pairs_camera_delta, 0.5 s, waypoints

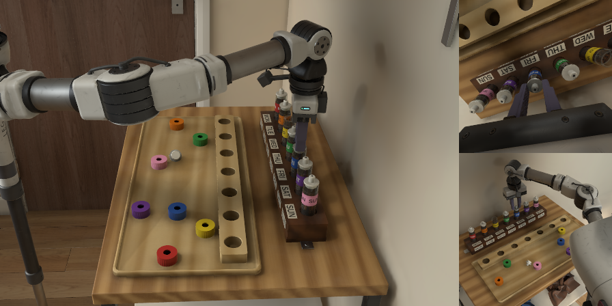R 151 -25 1125, -1 85 53, 9 -52 85, 26. Base. Camera 696, 2 -85 -53

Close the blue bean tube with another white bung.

position x=-7 y=-20 z=-9 rotation rx=-2.0 ry=+3.5 rz=+1.0 grip=+3 | base forward=+0 left=+0 turn_left=+0.0
